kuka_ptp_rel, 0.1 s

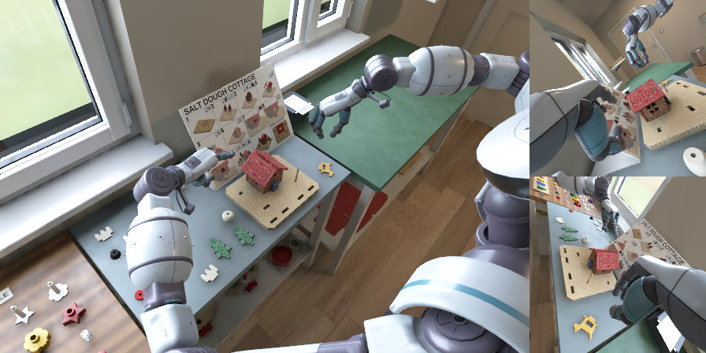R joints 125 74 -98 121 88 -48 1, 641 -267 173, 1 1 -100, 70 71 2, 21, tips 21 37 153, 30 78 155, 6 79 154. L joints 80 41 -48 86 118 -56 -67, 796 92 120, 15 -53 -83, -9 83 -55, 38, tips 23 -36 134, 30 -132 153, 9 -56 78. Torso joints 393. Base. Camera 226 533 926, 42 -50 -75, -72 -69 6

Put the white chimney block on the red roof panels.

R: GRIP(20.8)
L: PTP_REL {A1 2.33, A2 0.80, A3 -1.40, A4 -0.36, A5 -3.17, A6 -0.08, A7 2.11}
L: GRIP(37.9)
